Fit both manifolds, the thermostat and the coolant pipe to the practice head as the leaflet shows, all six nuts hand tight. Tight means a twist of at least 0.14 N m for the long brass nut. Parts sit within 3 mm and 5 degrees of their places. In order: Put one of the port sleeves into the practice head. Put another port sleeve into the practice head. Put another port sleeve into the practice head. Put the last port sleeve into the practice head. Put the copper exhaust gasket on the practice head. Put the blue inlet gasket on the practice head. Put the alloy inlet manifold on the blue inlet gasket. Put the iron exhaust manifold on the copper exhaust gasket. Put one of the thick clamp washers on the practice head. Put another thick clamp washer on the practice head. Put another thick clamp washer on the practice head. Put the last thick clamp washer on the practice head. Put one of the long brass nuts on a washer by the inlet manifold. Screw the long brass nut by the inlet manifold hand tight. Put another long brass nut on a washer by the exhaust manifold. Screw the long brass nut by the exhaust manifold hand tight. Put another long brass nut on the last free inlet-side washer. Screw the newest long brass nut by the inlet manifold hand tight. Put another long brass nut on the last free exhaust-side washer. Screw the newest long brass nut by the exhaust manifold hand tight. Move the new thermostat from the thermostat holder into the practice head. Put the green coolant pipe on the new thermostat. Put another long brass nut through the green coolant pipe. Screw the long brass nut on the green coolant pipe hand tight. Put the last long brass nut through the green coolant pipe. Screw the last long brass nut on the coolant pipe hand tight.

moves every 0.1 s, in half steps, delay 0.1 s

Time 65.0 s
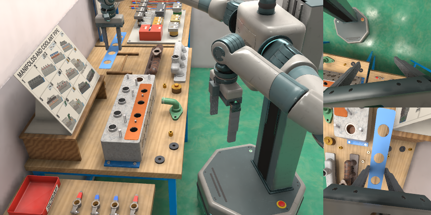C537 R431695630500600501401500512055e496635687 L538674451500600500525500403128e597634397

R526502332
R526502332e445490401
R526502332e445488391
R526500332e449486383
R528500333
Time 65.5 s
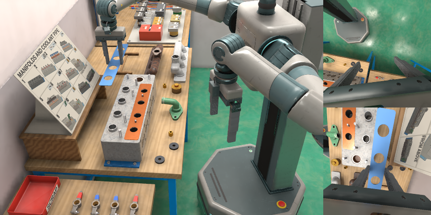C537 R436696595500600501401500512055e484632668 L538674451500600500525500403128e597634397

R526502335
R526502335
R525502333
R525502333
R526506335
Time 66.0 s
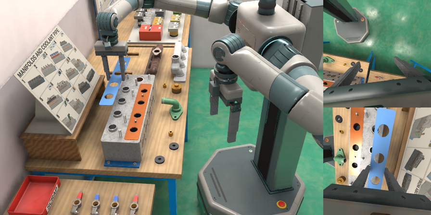C537 R441696560501600501401501512055e475631641 L538674451500600500525500403128e597634397

R527516346
R520542389
R511566437e496534439
R505572477
R501562496
